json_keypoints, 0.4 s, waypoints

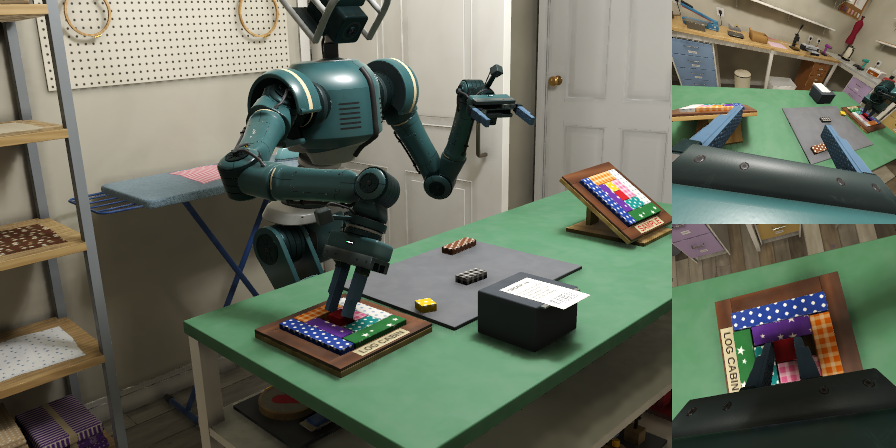R 484 -563 49, -6 -48 -88, -99 13 -1, 28. L 429 178 260, 78 -56 -28, -58 -82 5, 110. Base. Camera 1146 -1352 481, -62 74 -27, 78 63 -5
{"right": {"points": [491.6, -505.5, 154.2, 508.5, -566.3, 49.3, 460.5, -559.9, 49.1]}, "left": {"points": [336.0, 245.7, 293.5, 391.7, 125.0, 262.9, 466.7, 231.0, 256.9]}, "base": [0.0, 0.0, 0.000]}

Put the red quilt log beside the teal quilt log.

{"right": {"points": [496.2, -502.6, 145.7, 499.0, -563.2, 41.7, 478.7, -560.6, 41.6]}, "left": {"points": [336.0, 245.7, 293.6, 391.7, 124.9, 263.0, 466.6, 231.0, 257.0]}, "base": [0.2, 0.2, 0.000]}
